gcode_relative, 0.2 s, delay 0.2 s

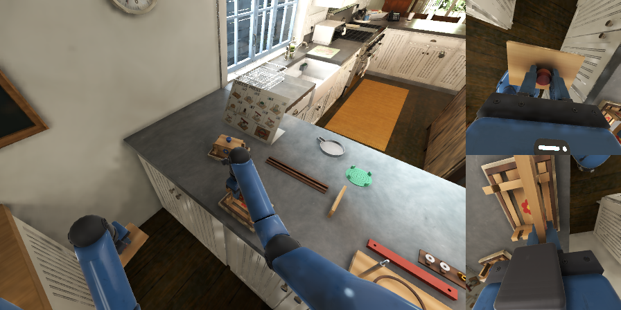R 581 -21 125, 0 0 -100, -77 64 0, 16. L 361 378 144, 20 11 -97, 85 -51 11, 29. Base. Head 0 45. Camera 112 0 829, 71 0 -71, 0 -100 0

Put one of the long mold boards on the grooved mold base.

T1 G91 G1 X-0.2 Y-0.2 Z-7.2 A0.0 B0.0 C0.0 S0.1
T2 G91 G1 X0.0 Y0.0 Z0.0 A0.0 B0.0 C0.0 S0.0
